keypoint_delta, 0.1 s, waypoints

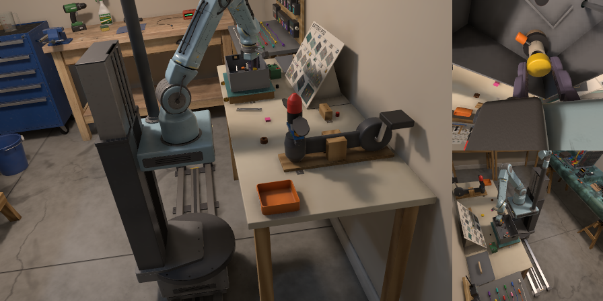R 54 584 1633, 0 100 0, 57 0 82, 32. Base. Camera 1539, -6 52 85, 99 11 0

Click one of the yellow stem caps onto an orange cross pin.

R499510500519499524483499473 B500500500
